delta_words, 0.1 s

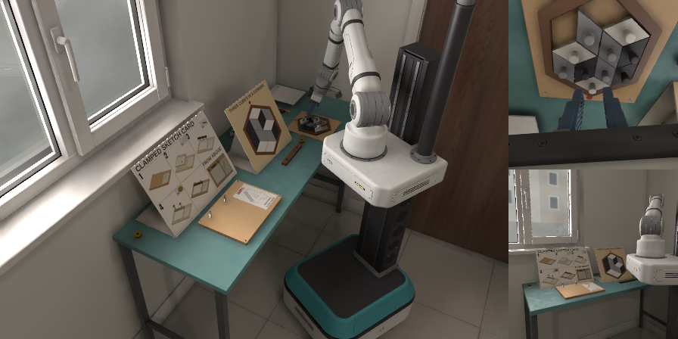R 250 1155 1863, -30 95 8, -29 -1 -96, 24. Base. Camera 1231, -1 63 78, 100 1 0

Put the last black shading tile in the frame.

R left 63 up 2 away 20 tipnear 2 cw 5 tipright 5 open 6 B500500500
